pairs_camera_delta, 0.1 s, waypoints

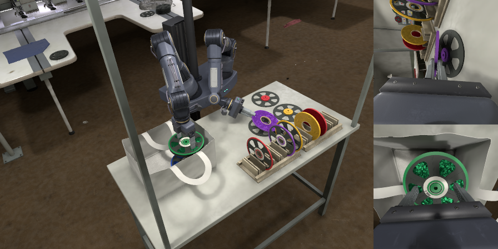R -4 73 1343, 12 77 63, 62 44 -65, 91. L 355 -51 1586, 90 42 -10, -23 66 72, 6. Base. Camera 1051, -11 -76 -63

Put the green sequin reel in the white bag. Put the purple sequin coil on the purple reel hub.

R: position x=+7 y=+46 z=+38 rotation rx=-0.1 ry=+0.0 rz=+0.0 grip=-5 | L: position x=+0 y=+3 z=+3 rotation rx=+0.0 ry=+0.1 rz=-0.1 grip=+40 | base forward=+0 left=+1 turn_left=+0.0
